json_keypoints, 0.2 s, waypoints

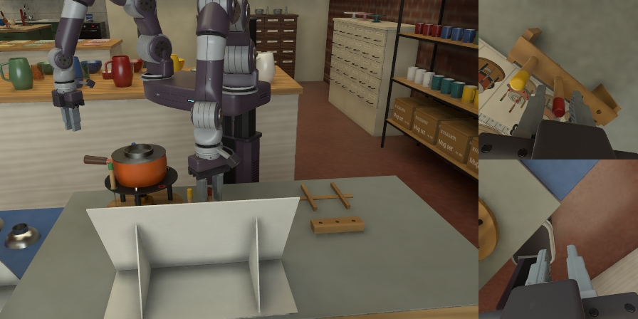R 388 -266 238, -1 0 -100, 10 -99 0, 25. L 408 345 159, -1 0 -100, -95 32 1, 34. Base. Camera 1108 936 645, -75 -54 -38, -58 82 -1
{"right": {"points": [388.2, -266.2, 358.0, 385.2, -243.7, 238.0, 389.8, -288.6, 238.0]}, "left": {"points": [409.1, 345.5, 279.0, 382.7, 353.7, 159.2, 433.8, 336.3, 158.9]}, "base": [0.0, 0.0, 0.000]}

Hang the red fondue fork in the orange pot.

{"right": {"points": [387.8, -266.5, 358.0, 384.8, -244.0, 238.0, 389.5, -288.9, 238.0]}, "left": {"points": [408.3, 345.8, 266.0, 382.3, 354.3, 146.1, 433.4, 336.9, 146.0]}, "base": [0.0, 0.1, 0.000]}
